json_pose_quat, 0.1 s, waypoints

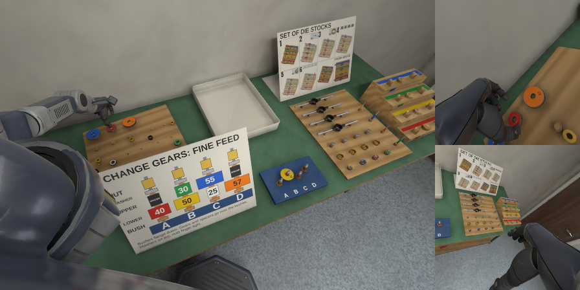R 432 -400 451, 0 0 -100, 100 0 0, 96, tips 15 -12 123, 21 106 124, 4 106 125, -13 107 122, -28 104 102. L 455 664 81, 0 0 -100, -85 -53 0, 36, tips 15 -12 124, 15 -82 125, 7 -43 74, -10 -40 66, -21 -39 59. Base. Head 24 56. Camera 98 30 739, 52 23 -83, 40 -92 0
{"right": {"position": [0.432, -0.400, 0.451], "rotation": [0.001, -0.708, -0.707, 0.000], "gripper": 0.096, "thumb": [0.015, -0.012, 0.123], "index": [0.021, 0.106, 0.124], "middle": [0.004, 0.106, 0.125], "ring": [-0.013, 0.107, 0.122], "little": [-0.028, 0.104, 0.102]}, "left": {"position": [0.455, 0.664, 0.081], "rotation": [0.002, 0.874, -0.486, -0.001], "gripper": 0.036, "thumb": [0.015, -0.012, 0.124], "index": [0.015, -0.082, 0.125], "middle": [0.007, -0.043, 0.074], "ring": [-0.010, -0.040, 0.066], "little": [-0.021, -0.039, 0.059]}, "base": [0.000, 0.000, 0.000], "head": [0.411, 0.970]}

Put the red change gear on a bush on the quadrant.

{"left": {"position": [0.443, 0.683, 0.072], "rotation": [0.001, 0.882, -0.471, -0.003], "thumb": [0.014, -0.011, 0.124], "index": [0.015, -0.083, 0.125], "little": [-0.022, -0.039, 0.058]}, "head": [0.400, 0.964]}
